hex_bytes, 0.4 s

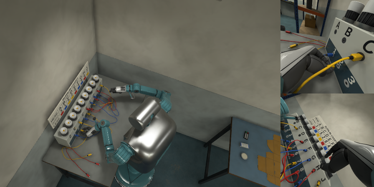R -51 1479 964, -69 70 18, -72 -63 -27, 13, tips 15 27 124, 16 66 126, 6 44 74. L -277 1671 661, -75 56 35, 31 -17 93, 1, tips 17 -36 124, 16 -59 125, 7 -45 62. Base. Camera 1726, 11 83 54, 99 -14 0

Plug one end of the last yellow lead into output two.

800800800800800800DDD80080080080080080080080080081B80081B8257AC7EAFFF7F07F97FB800800800800800800800800800
